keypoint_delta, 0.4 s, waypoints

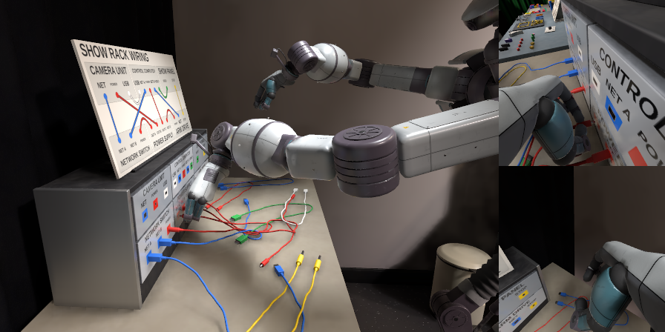R 33 133 1311, -46 88 -13, -27 0 96, 21, tips 24 29 134, 25 87 135, 9 54 92. L -174 396 897, -39 91 16, 7 -14 99, 0, tips 25 -43 133, 27 -68 136, 9 -56 78. Base. Camera 1275, 0 26 97, 100 1 0

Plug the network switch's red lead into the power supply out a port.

R500500500501499496499499505t500500501i500500500m500499501 L495500501500501499500500499t501496498i501505497m500500500 B500500500
